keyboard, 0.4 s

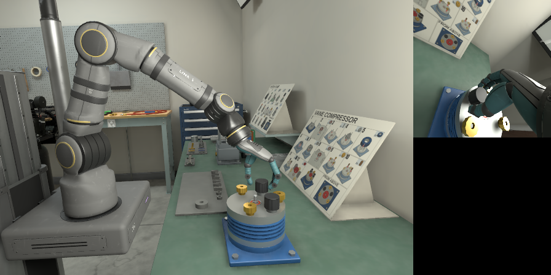R 127 239 576, -1 100 -1, 88 1 -48, 41, tips 12 12 105, 20 66 105, 5 66 106. Base. Camera 368, -1 20 98, 100 4 0

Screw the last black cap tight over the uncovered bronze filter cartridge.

> f2 w1 q32 j1 x1
